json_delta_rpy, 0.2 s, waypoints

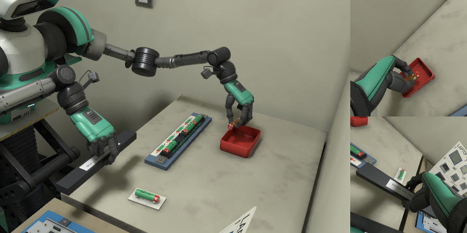R 444 -93 112, -1 0 -100, 100 1 -1, 30, tips 15 22 124, 23 67 126, 6 67 125, -10 43 55, -22 42 51. L 668 320 87, -2 -1 -100, -99 15 2, 12, tips 14 -32 124, 24 -58 126, 7 -59 125, -10 -43 56, -22 -42 51. Base. Camera 927 -680 651, -38 79 -48, 88 46 6

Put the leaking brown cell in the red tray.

{"right": {"position": {"x": -0.1, "y": 0.0, "z": 0.1}, "rotation": {"roll": 0.3, "pitch": 0.5, "yaw": 0.0}, "grip": 0.16, "thumb": {"thumb_x": 2.9, "thumb_y": 29.0, "thumb_z": -9.1}, "index": {"index_x": -1.8, "index_y": -16.1, "index_z": -5.8}, "middle": {"middle_x": -0.5, "middle_y": -12.9, "middle_z": -5.0}, "ring": {"ring_x": -0.2, "ring_y": 0.3, "ring_z": -0.2}, "little": {"little_x": 0.4, "little_y": 0.0, "little_z": 0.0}}, "left": {"position": {"x": 16.6, "y": 11.5, "z": -11.3}, "rotation": {"roll": 0.2, "pitch": -0.9, "yaw": -0.9}, "grip": 0.01, "thumb": {"thumb_x": 4.1, "thumb_y": -28.9, "thumb_z": -11.0}, "index": {"index_x": -2.9, "index_y": 14.5, "index_z": -6.0}, "middle": {"middle_x": -1.2, "middle_y": 12.3, "middle_z": -6.1}, "ring": {"ring_x": -0.3, "ring_y": 0.6, "ring_z": 0.2}, "little": {"little_x": 0.6, "little_y": 0.4, "little_z": 0.3}}, "base": {"forward": 0.4, "left": 0.4, "turn_left": -0.1}}
